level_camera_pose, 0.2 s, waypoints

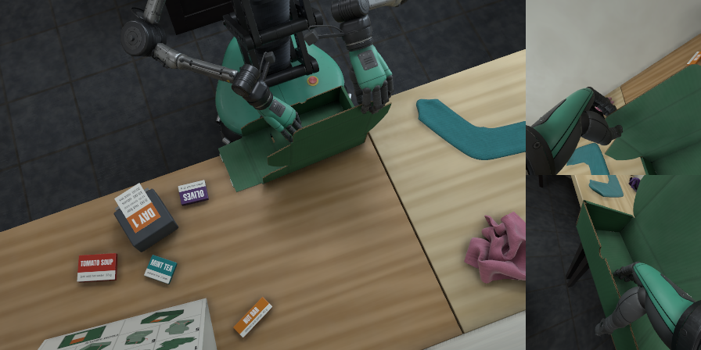R -20 1359 652, -7 100 3, 89 8 -44, 96, tips 15 -12 123, 21 104 125, 4 106 125, -13 107 122, -28 104 102. L 174 1109 579, 7 96 -27, -37 28 88, 15, tips 15 -30 124, 21 -58 126, 4 -62 125, -12 -59 122, -28 -61 109. Base. Camera 2180, -5 94 35, 100 5 0
R495840413493600503589508456096t500500500i500500500m500500500r500500500l500500500 L543777395507596473463528588015t500500500i500500500m500500500r500500500l500500500 B500500500

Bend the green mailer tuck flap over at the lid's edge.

R494843413488599507588513455096t501499500i500502500m500497502 L543778394509595470463531588007t500496500i500507499m500505500r500506500l501506500
